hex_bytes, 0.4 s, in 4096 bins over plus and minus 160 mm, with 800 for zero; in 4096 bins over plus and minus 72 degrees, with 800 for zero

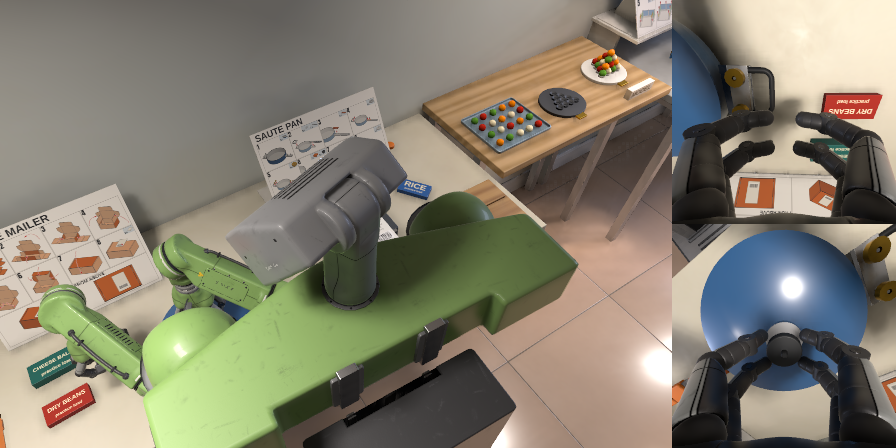R -359 1101 629, 0 100 0, -100 0 -2, 34, tips 19 -25 147, 18 25 147, -18 24 146, -18 -23 147. L -560 1100 519, -2 100 4, -85 0 -53, 21, tips 18 19 130, 18 -18 130, -18 -17 130, -18 18 130. Base. Camera 2041, -3 77 64, 100 3 0

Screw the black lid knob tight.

8017FA7FF7FE806254B2C8008008008007F38008007F1802800800800800800800800800800D5D800800800800800800800800800800800800800800800
